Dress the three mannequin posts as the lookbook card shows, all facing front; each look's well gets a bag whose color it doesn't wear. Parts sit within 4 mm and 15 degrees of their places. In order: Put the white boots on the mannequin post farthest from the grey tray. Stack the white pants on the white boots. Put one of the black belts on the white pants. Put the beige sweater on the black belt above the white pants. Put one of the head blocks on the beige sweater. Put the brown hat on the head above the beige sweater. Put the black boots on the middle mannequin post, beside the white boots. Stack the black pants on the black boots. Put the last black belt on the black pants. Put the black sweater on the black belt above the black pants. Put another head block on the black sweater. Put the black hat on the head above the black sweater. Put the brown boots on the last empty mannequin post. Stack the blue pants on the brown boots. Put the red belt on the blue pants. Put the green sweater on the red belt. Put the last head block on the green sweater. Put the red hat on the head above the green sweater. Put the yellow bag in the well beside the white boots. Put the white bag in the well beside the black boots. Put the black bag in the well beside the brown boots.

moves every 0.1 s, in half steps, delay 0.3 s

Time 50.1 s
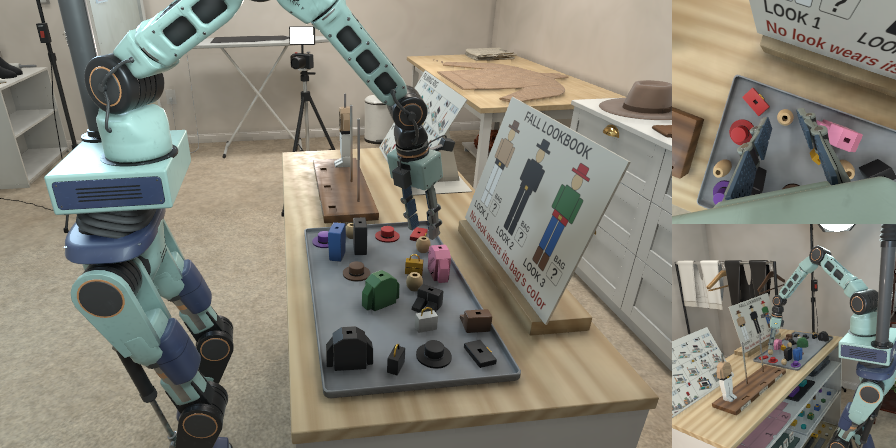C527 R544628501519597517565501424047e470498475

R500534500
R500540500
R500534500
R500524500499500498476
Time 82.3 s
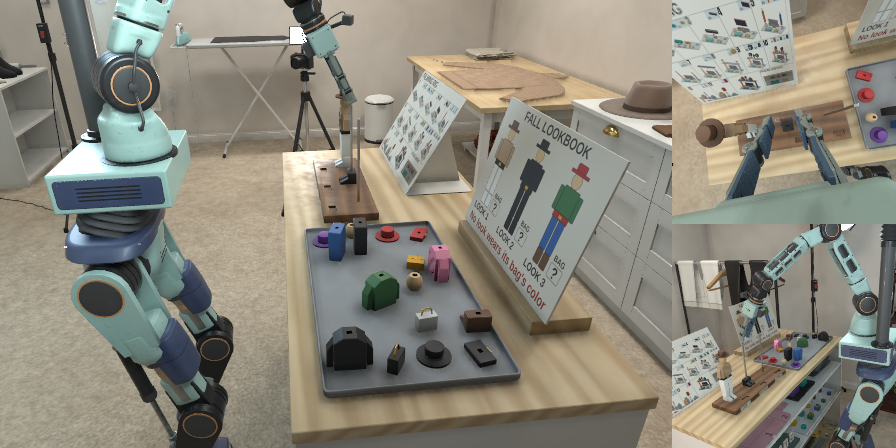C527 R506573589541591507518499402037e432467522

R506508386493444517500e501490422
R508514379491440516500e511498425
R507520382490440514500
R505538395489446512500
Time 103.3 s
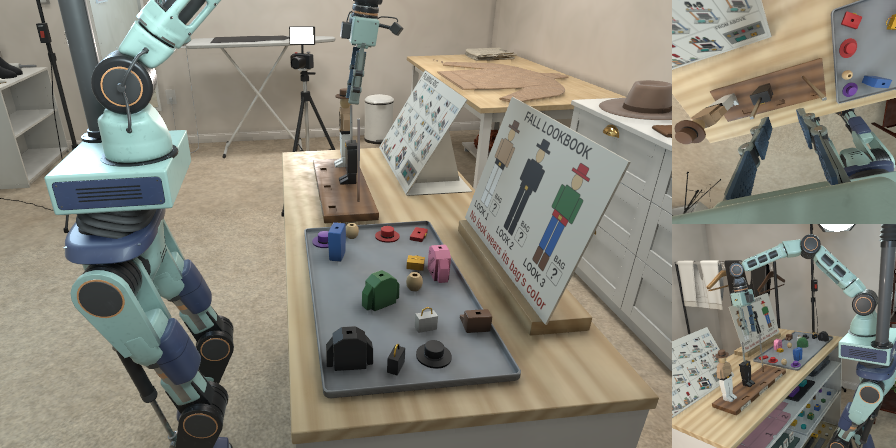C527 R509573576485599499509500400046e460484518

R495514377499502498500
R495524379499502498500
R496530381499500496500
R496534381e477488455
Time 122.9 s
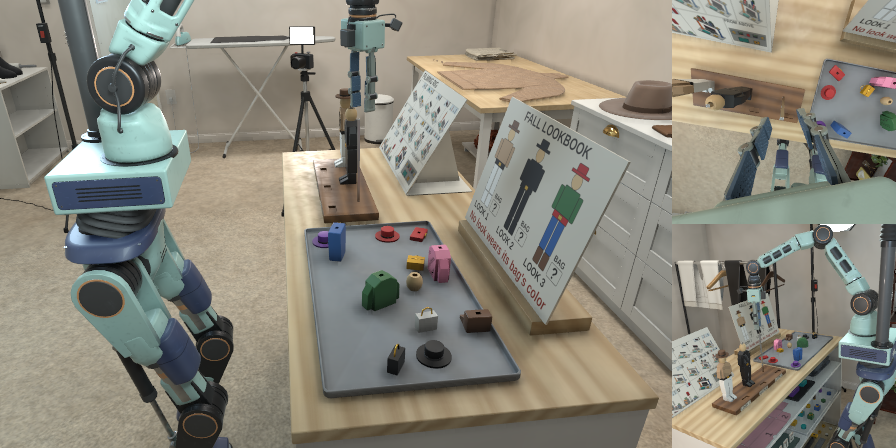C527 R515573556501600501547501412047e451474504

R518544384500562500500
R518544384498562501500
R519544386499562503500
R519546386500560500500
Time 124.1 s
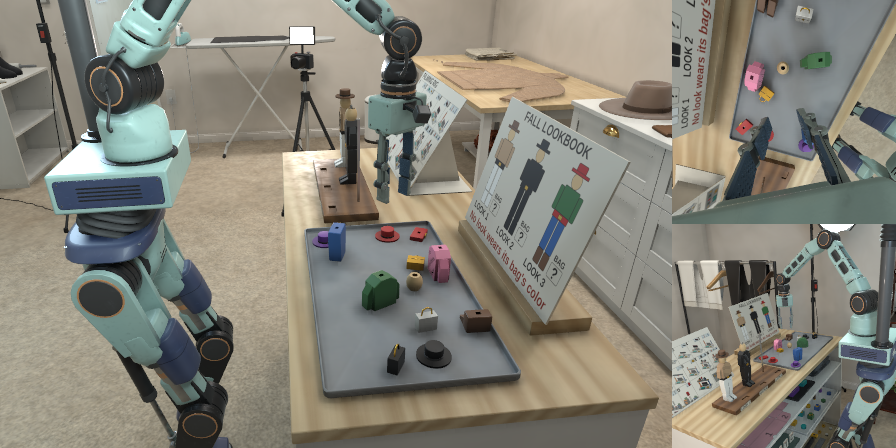C527 R526600480499600500419499441047e454478483

R518546384497562499500e530550456
R519544386497562499500
R519544386499562498500
R518546389499560498500
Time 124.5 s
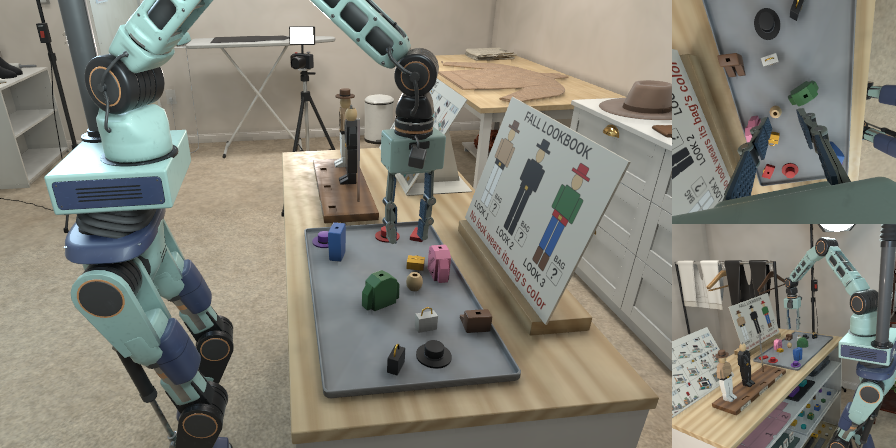C527 R530611452499600500400499490047e462490472

R516550391497558499500
R516550404497552499500
R513550420499544498500
R510542448499528498500
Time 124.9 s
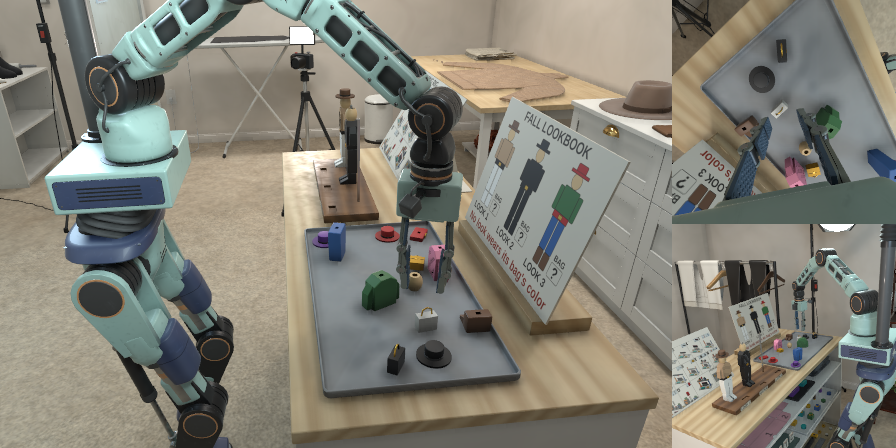C527 R534621427499600500407499536047e469505463

R504532469497516499500
R505518490
hold
R501500502500500500500
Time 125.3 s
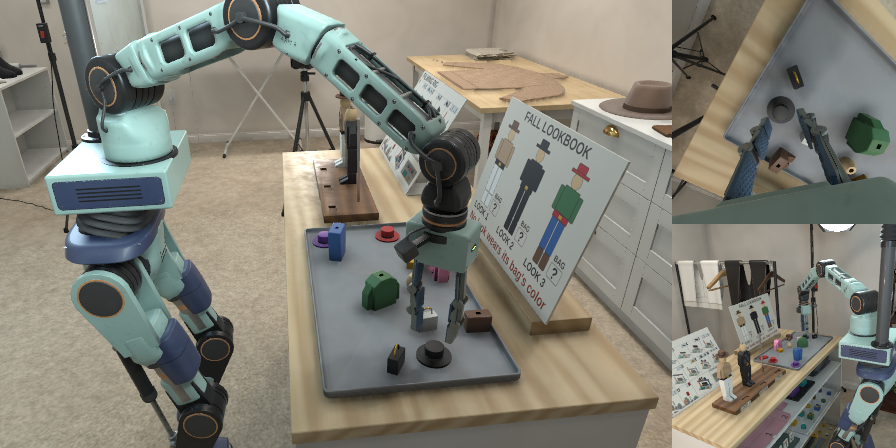C527 R536630415499600501417499556047e472516457

hold
hold
R497514499
R497528499
R499534498
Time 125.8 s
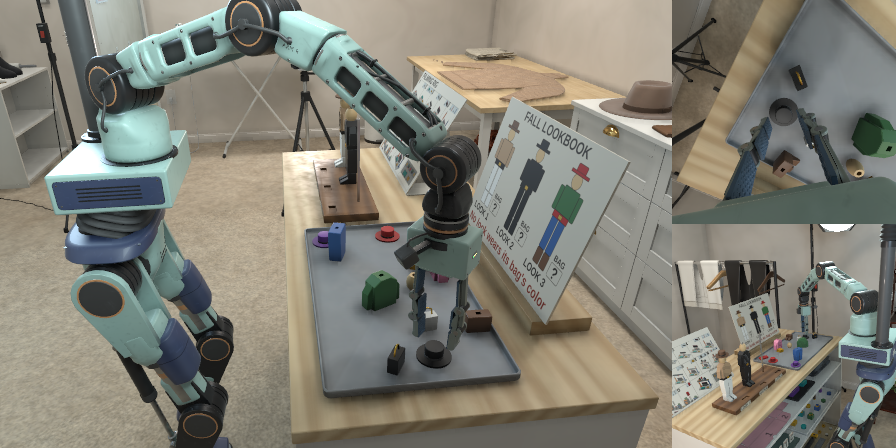C527 R536631415499600500418499558047e472519457

R501526497500500500477
R500516500
hold
hold
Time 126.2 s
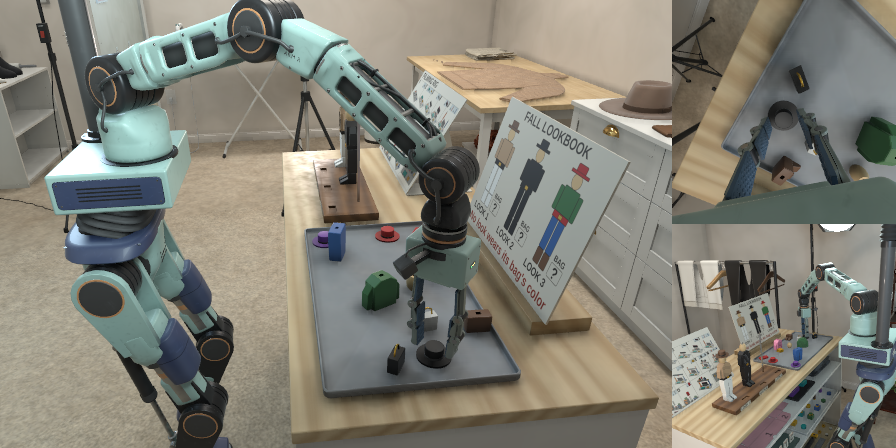C527 R536637414499600500418499557047e473523456

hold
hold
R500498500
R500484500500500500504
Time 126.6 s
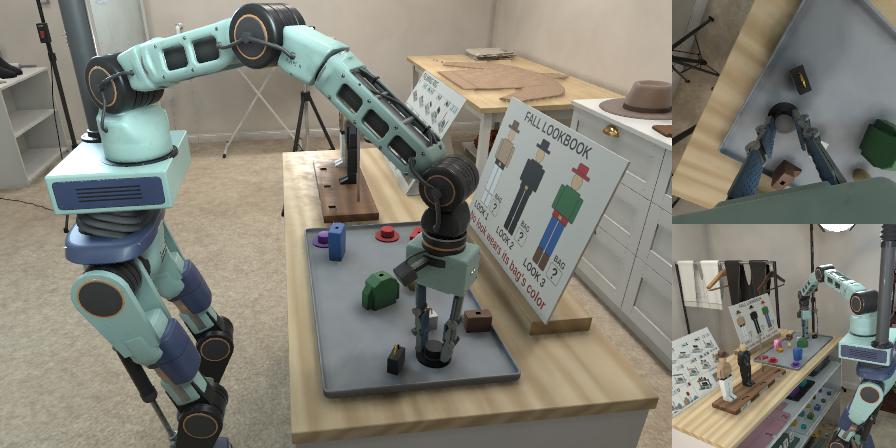C527 R536638414499600500418499557031e473523456

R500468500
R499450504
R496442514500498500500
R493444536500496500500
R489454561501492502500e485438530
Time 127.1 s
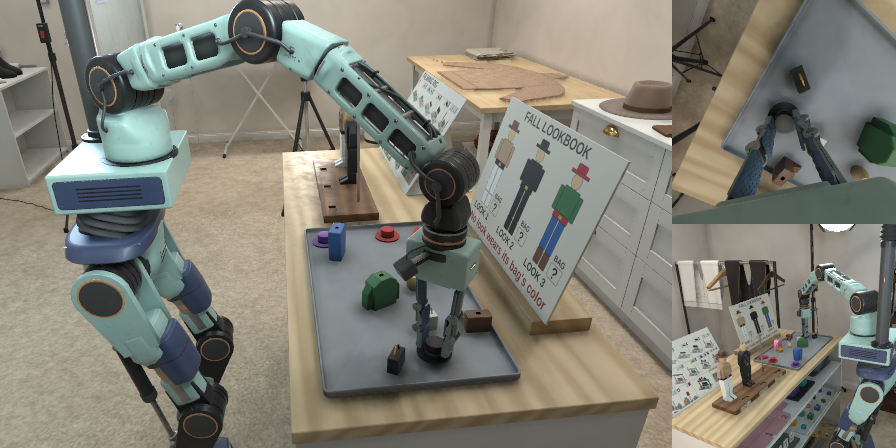C527 R536635414499600500418499557031e473521456

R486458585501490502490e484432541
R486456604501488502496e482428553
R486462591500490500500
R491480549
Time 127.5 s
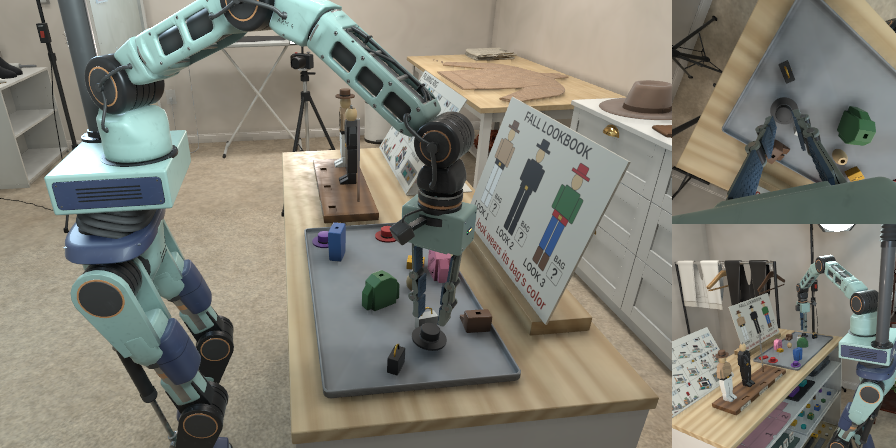C527 R534622424499600500416500554025e469504464

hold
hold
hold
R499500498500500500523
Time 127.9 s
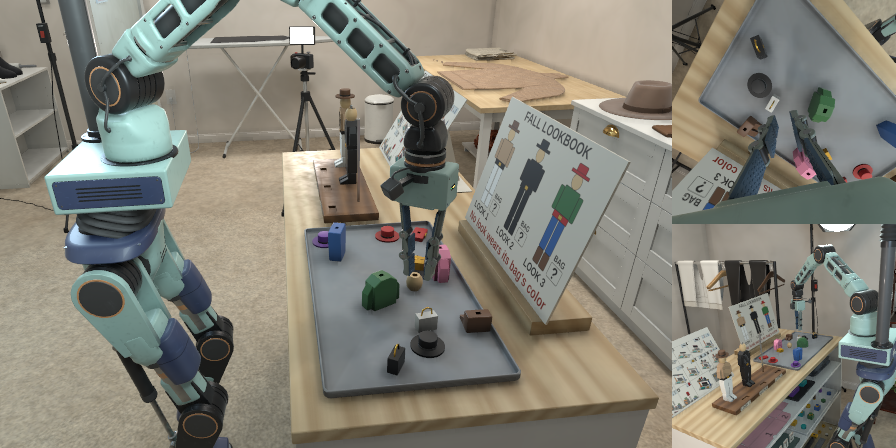C527 R532616439500600499413500549024e466496470

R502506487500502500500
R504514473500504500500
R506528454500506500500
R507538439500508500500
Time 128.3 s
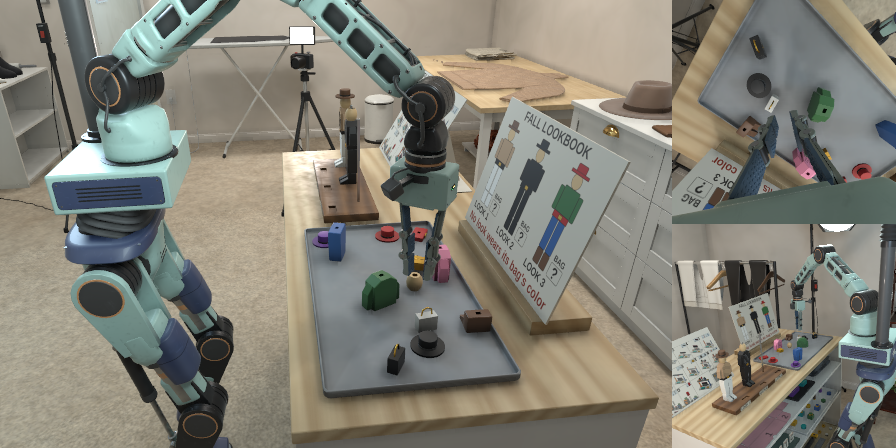C527 R532616439500600500413500549024e467496470

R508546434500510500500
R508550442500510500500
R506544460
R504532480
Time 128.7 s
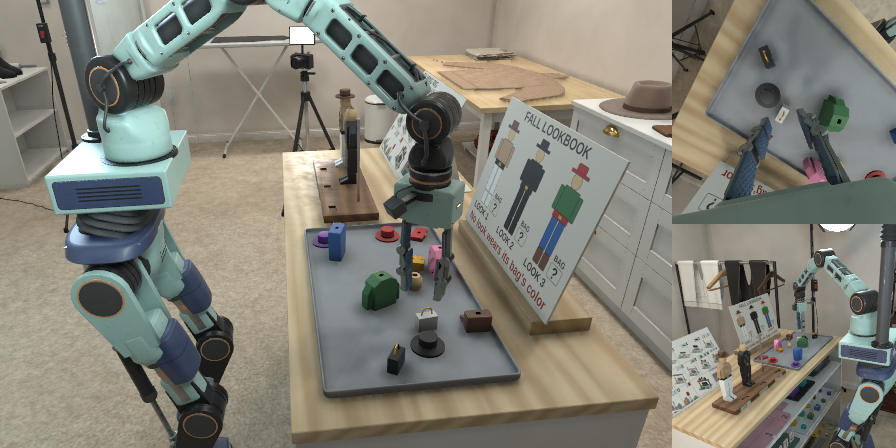C527 R533621430499600500415499553047e469503465

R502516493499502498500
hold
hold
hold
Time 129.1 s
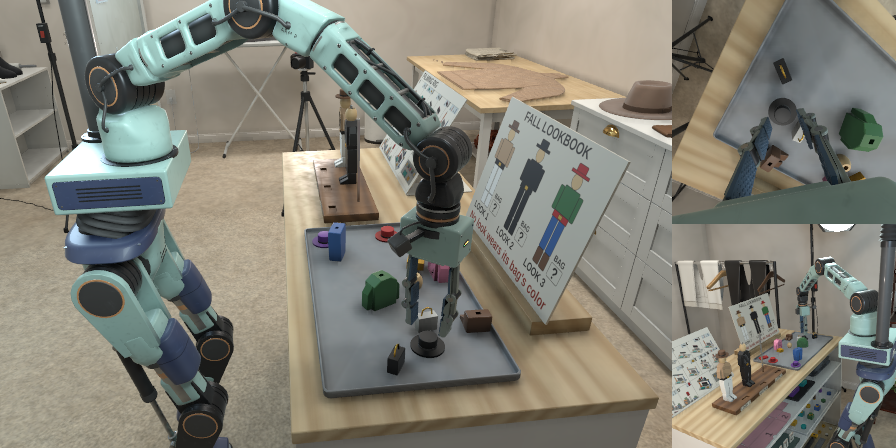C527 R534631421499600500418499557047e472514459

R501514502
R500528500
R500534500
R500526500498498501477
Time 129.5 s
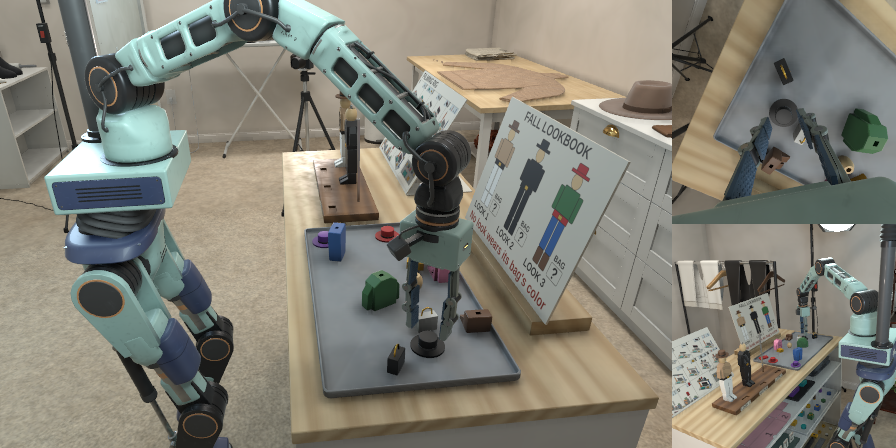C527 R534631421499600500418499557047e472514459

R500514500
R500504500500500500500
hold
hold
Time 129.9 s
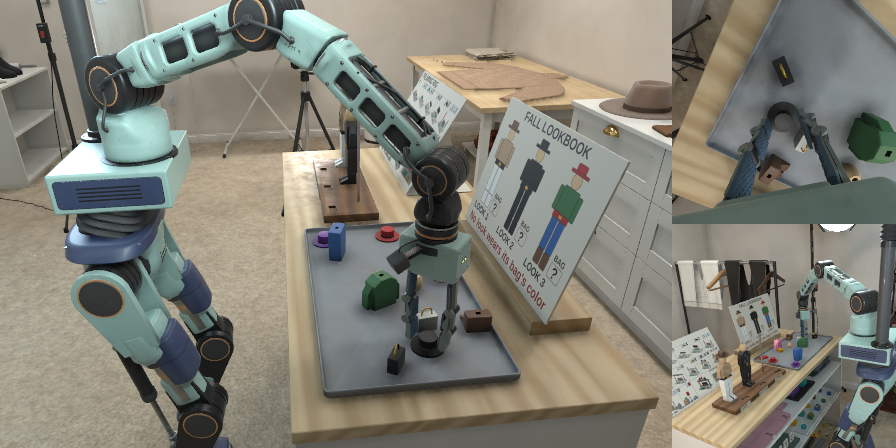C527 R534637421499600500418499557047e473517459

hold
R500498500
R500486500
R500468500
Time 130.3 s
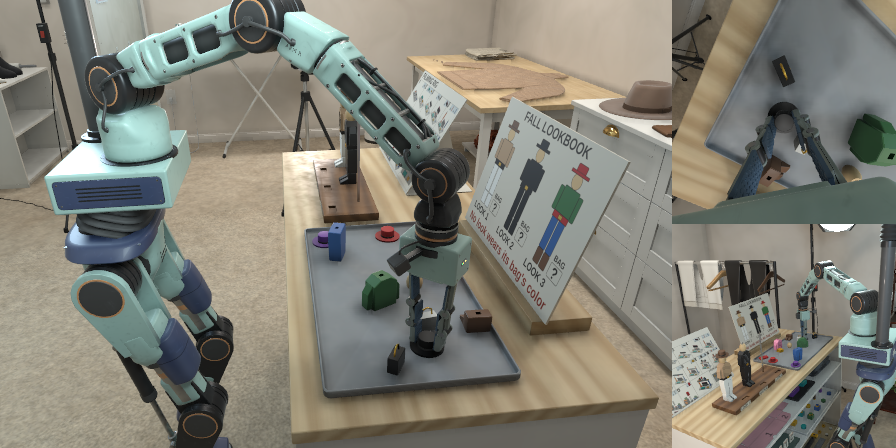C527 R534638421499600500418499557030e473518459

R501446504
R500434513500498500500
R493440536500496500500
R489450563500494500500
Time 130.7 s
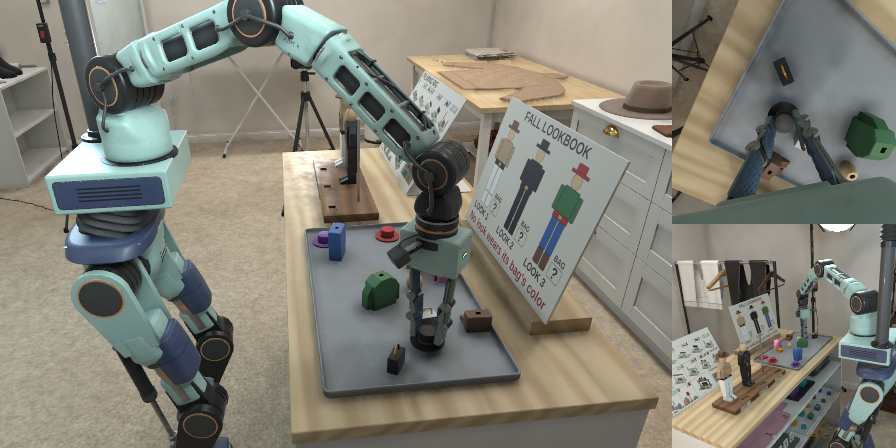C527 R534631421499600500418500557030e472513460

R487452589501490502500e479434545
R484452604501488502500e477434550
R482452611501486502500
R481452614501486502500
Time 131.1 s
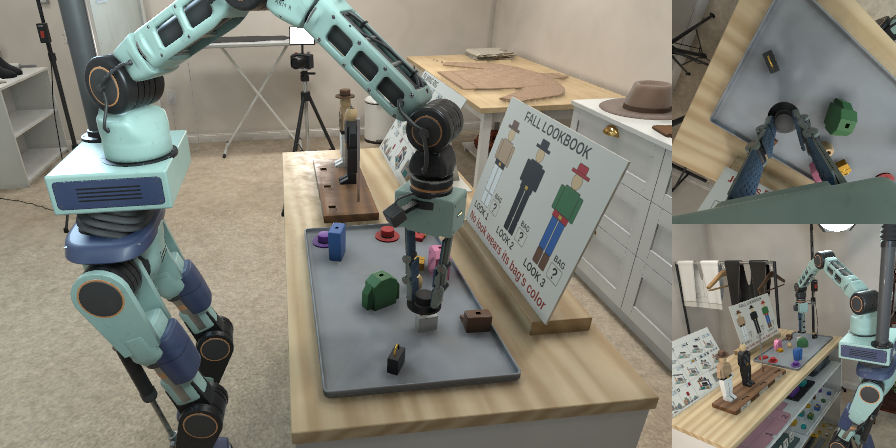C527 R533619433500600499415500553030e468500468

R482452616501488502500
R482452611503488501500
R483450613503486501500
R482452611501486502500
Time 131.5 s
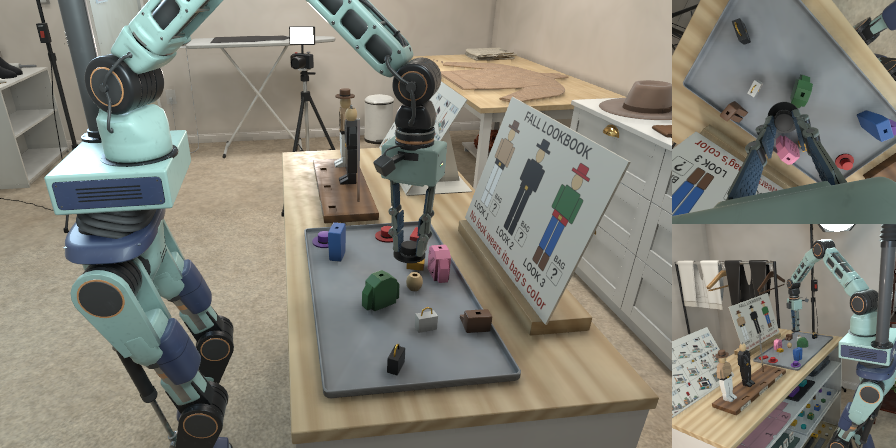C527 R529609458500600499410500544030e462486481

R483452613501488502500
R483452613501488502500e465468539
R482452611500488500500
R482452611502486499500
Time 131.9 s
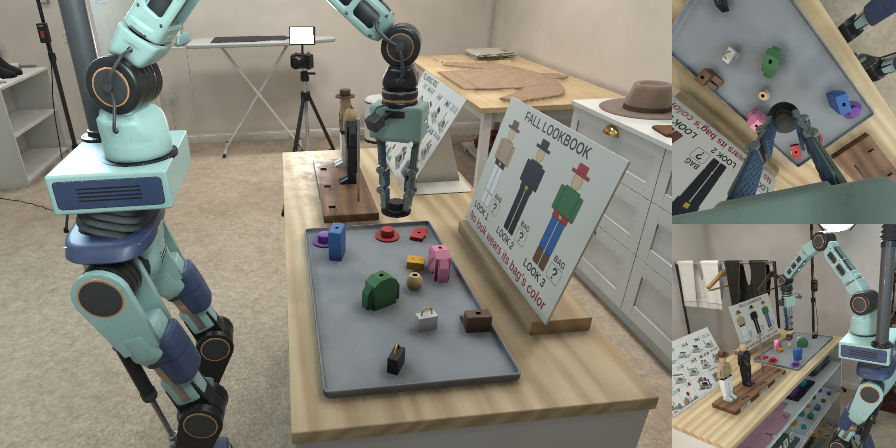C527 R525598482499600499406500535030e454477493

R483452613503486501500
R485452613501488502500
R485452613501488502500
R482452611500488500500
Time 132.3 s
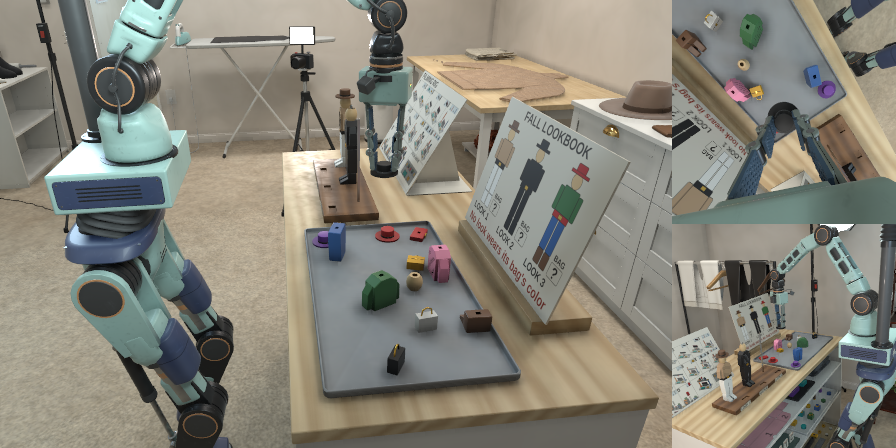C527 R522589504500600499404500527030e448472499

R481452614502486499500
R482452616502486499500
R483460613501488502500
R482466616501488502500
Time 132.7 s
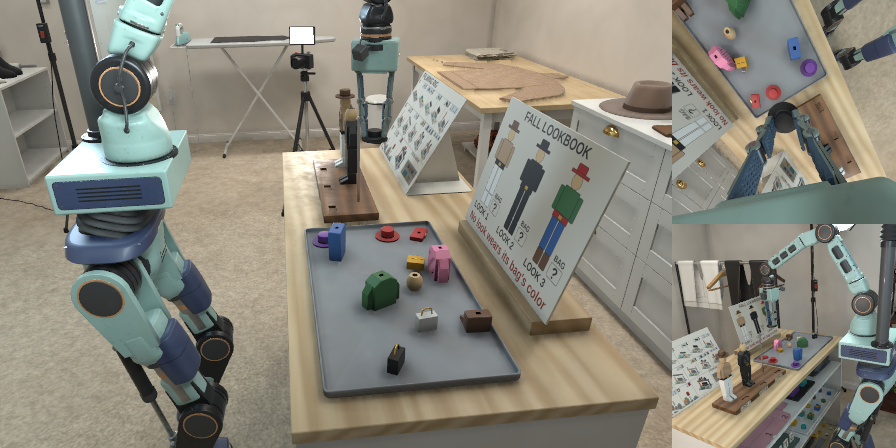C527 R518578528500600499402500518030e443469507

R482480618500486500500
R482488622502486499500e515518539
R482496622502486499500e520524542
R482496622502486499500
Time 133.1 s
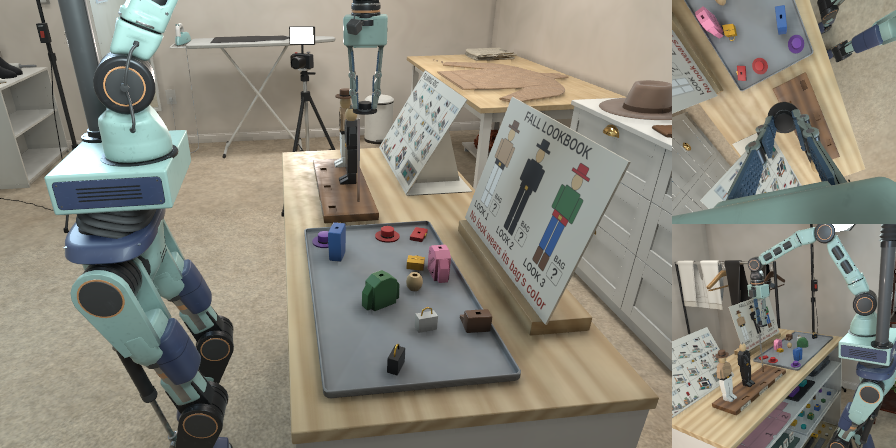C527 R514569557500600499400500506030e442470517

R482496611500486500500
R484498598502488499500
R488510571502492499500
R492522547
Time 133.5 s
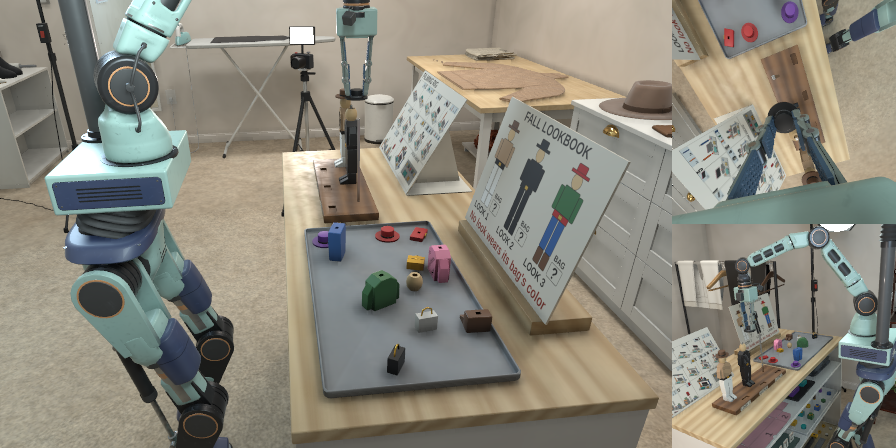C527 R510568583500600498400500496030e446476528

R498530524502498499500
R501530508
R500522500
hold
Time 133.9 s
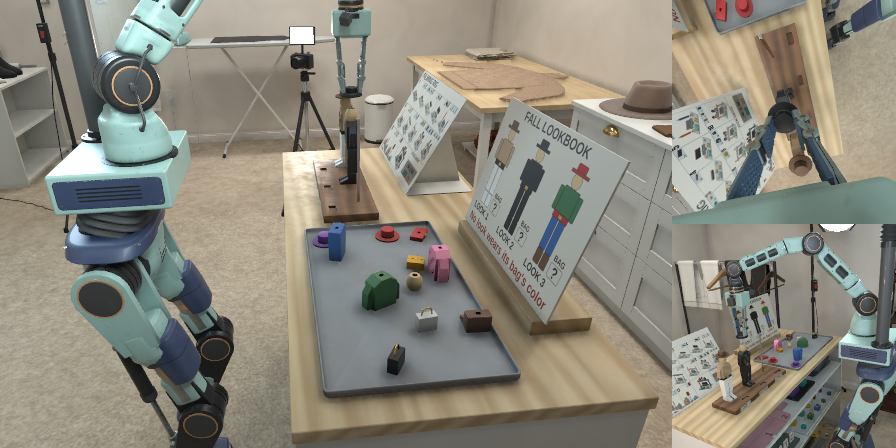C527 R508571594500600499400500492030e448480534

hold
hold
R499504498498500501500
R499510498497500499500
R499514498
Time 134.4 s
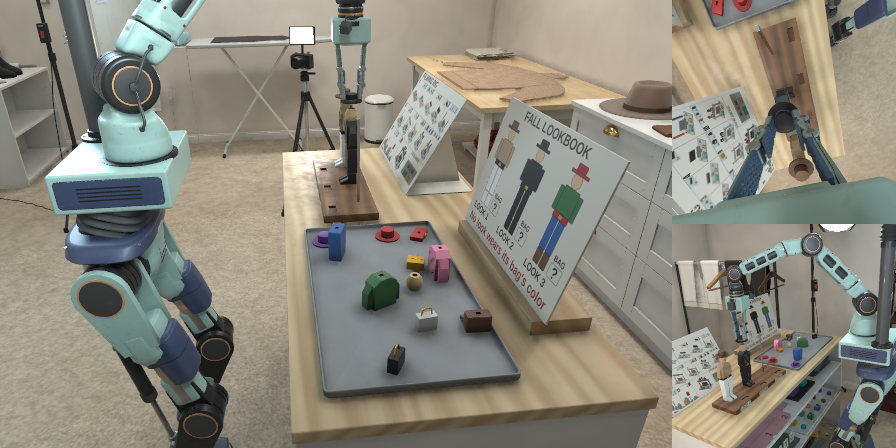C527 R508575594500600499400500492030e448481535

R498512501
R500510500
R500510500
R500510500
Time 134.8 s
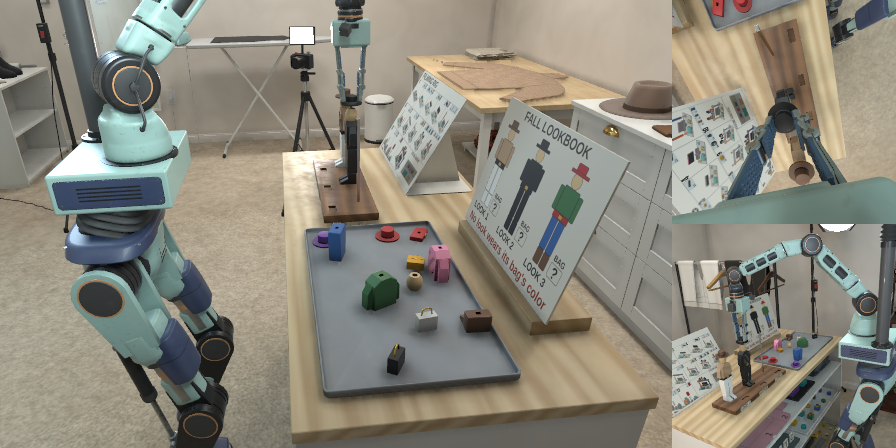C527 R508577594501600498400501492030e448482535

R500508500500500500514
hold
hold
hold
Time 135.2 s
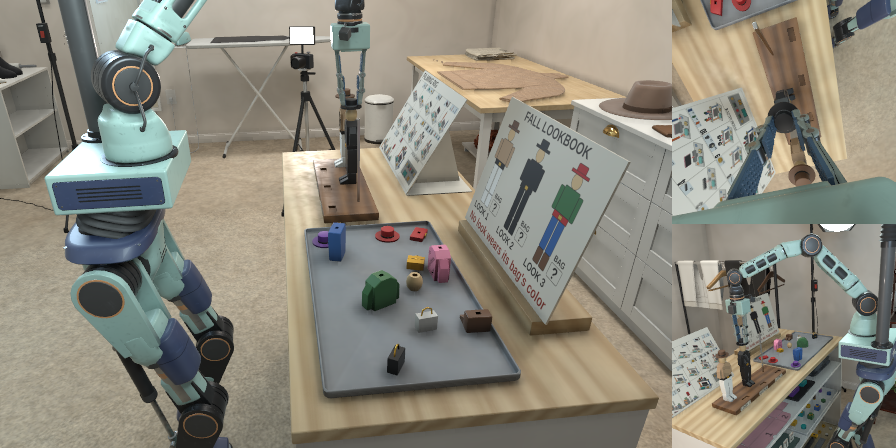C527 R508579594501600498400501492030e449482536

hold
hold
R500484500
R501468497500500500513
R504460486
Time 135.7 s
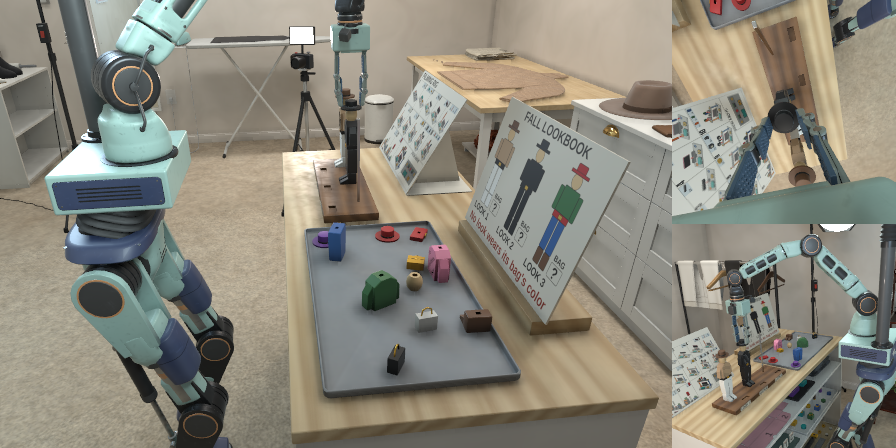C527 R508580594501600498400501492045e449482536

R511464469498500501500
R519480443494500500500
R526494420492500501500
R533500398492500501500
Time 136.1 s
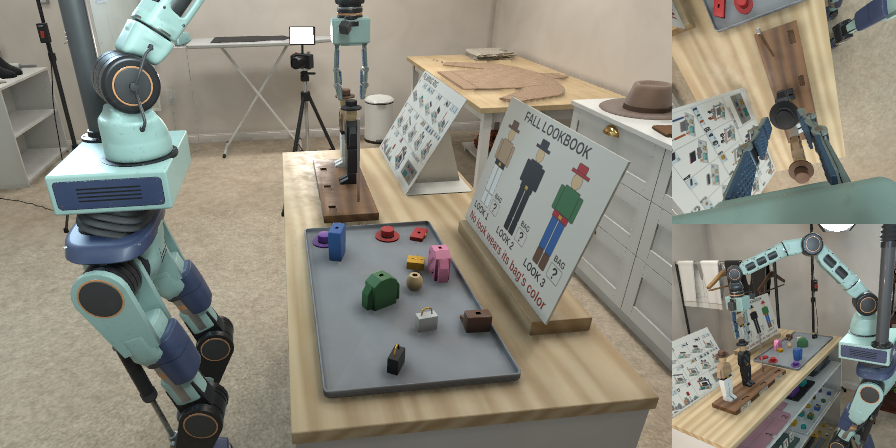C527 R509574593501600498400501491052e448480534

R537500384491500499500e504482454
R539502377491500499500
R539506377491500499500
R537520384489500499500
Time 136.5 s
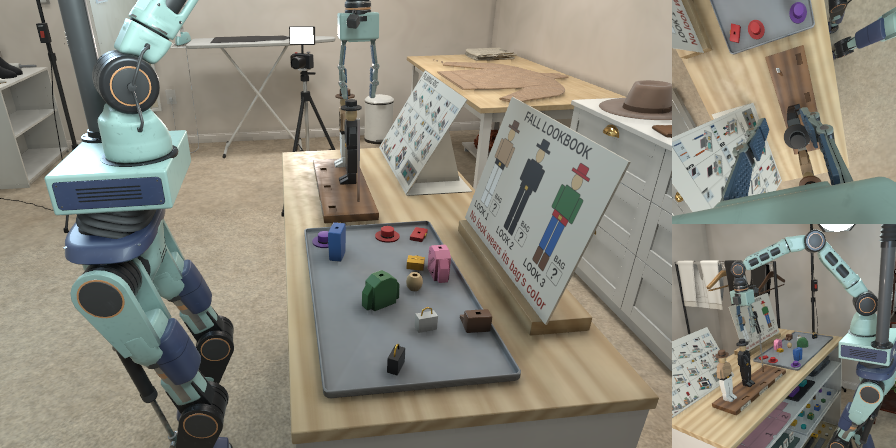C527 R515572574501600493400500491058e447476526

R537536384489500499500
R535546385490500501500
R536548387491500499500
R537546389491500499500
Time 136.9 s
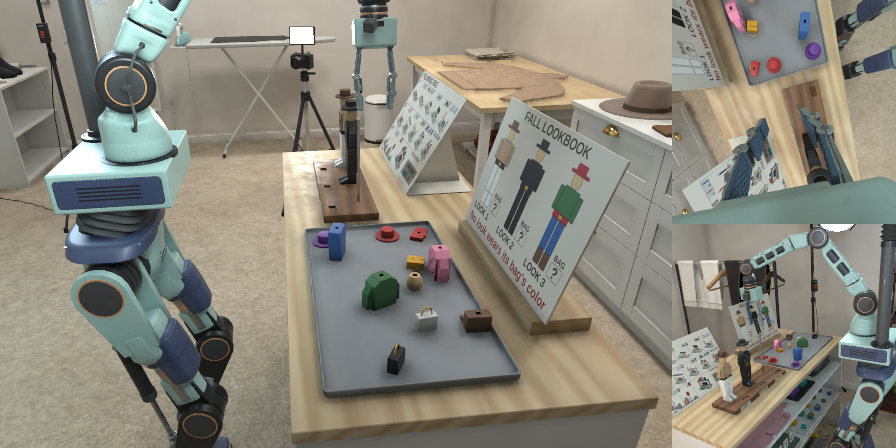C527 R523574548502599486400500491058e449475518

R536546387491500499500
R536548387491502499500e532522468
R535546389491500499500e532524468
R536546387489500499500e534528470
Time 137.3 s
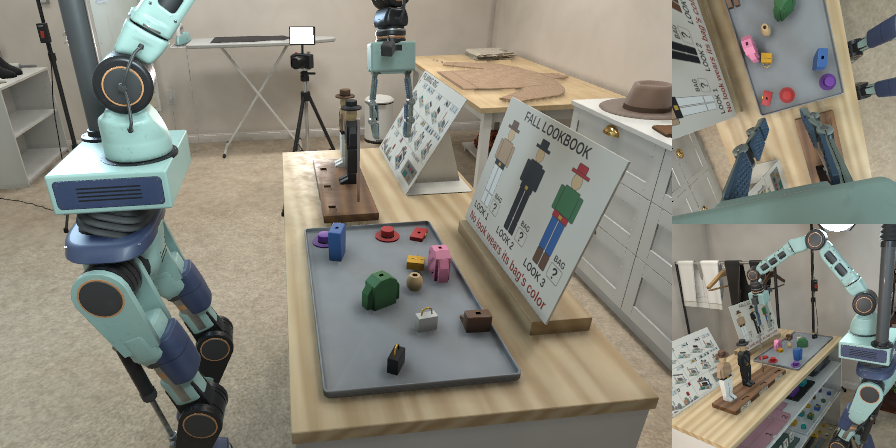C527 R530583526501598481400500491058e453477514

R536546387489500499500
R536548387491500497500
R535546389491500497500
R535544389491500499500
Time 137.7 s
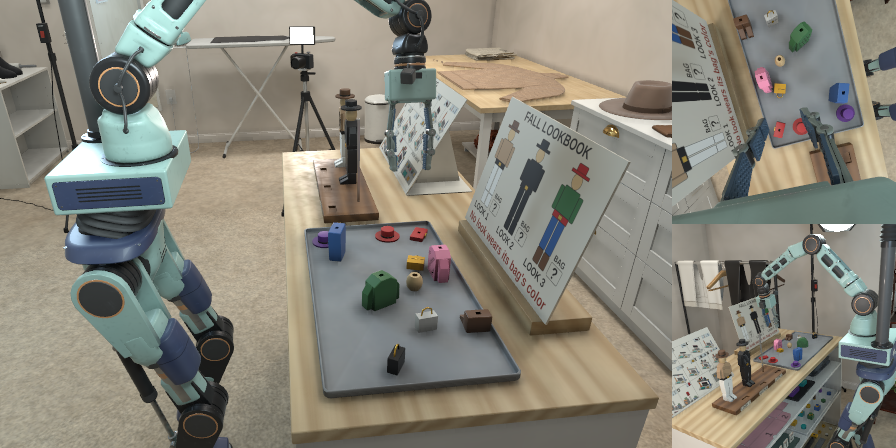C527 R537594502501597474400499492058e461483507

R537546389491500499500
R538548386491500499500
R536548387491500497500
R537550389491500497500
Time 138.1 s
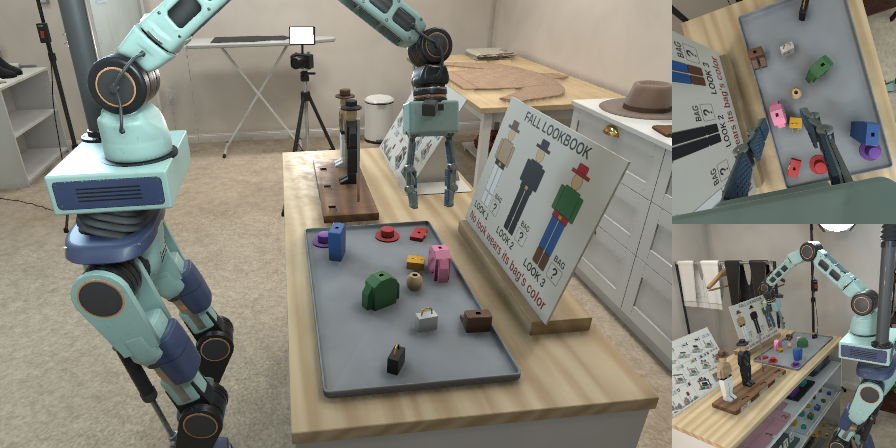C527 R545604477501595468400499492058e469491500

R534550394491500497500e533566453
R531552403491500499500
R525550422493500498500
R517542450
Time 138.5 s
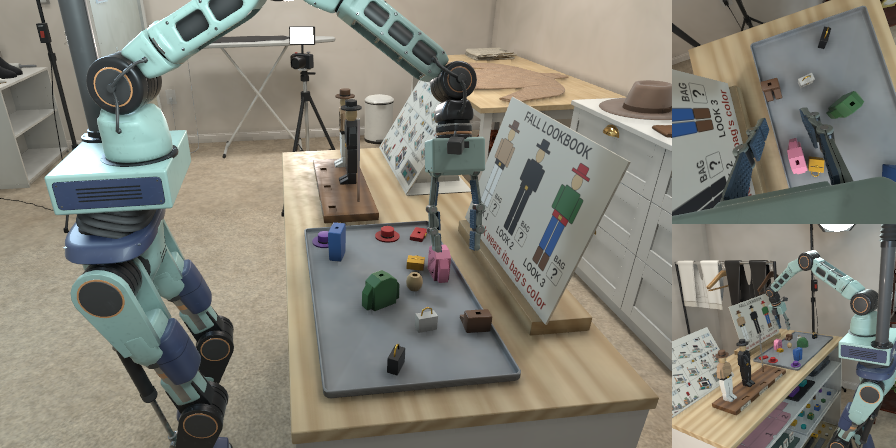C527 R553616450502592461400498492058e479508489

R510532473
R505518490
hold
hold
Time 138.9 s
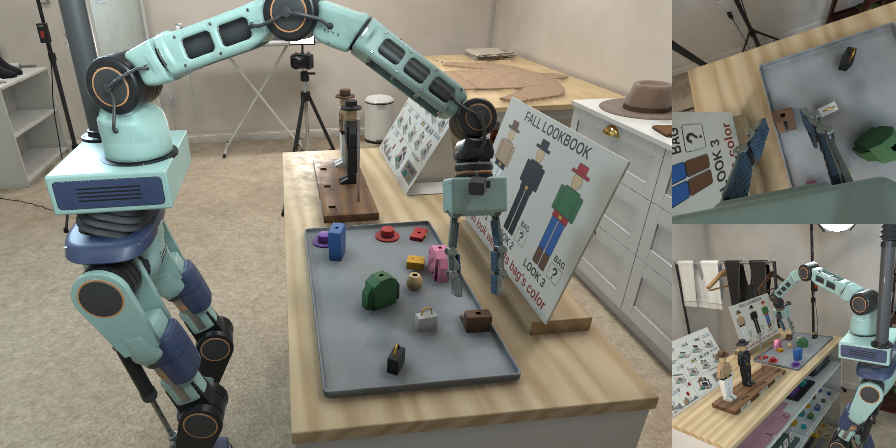C527 R558626435502591458400498493058e483520483

hold
R500516500498500501500
R500530500
R500536500
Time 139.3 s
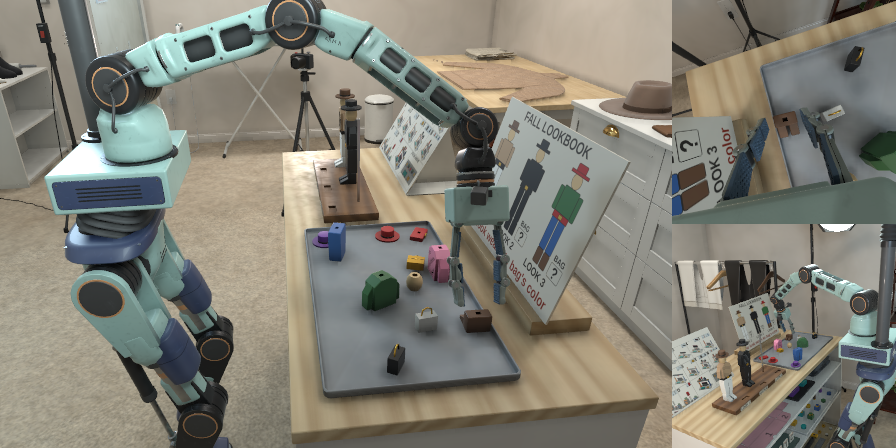C527 R558628434502591458400499493058e483520483

R502528499499500498477
R500516500
hold
hold
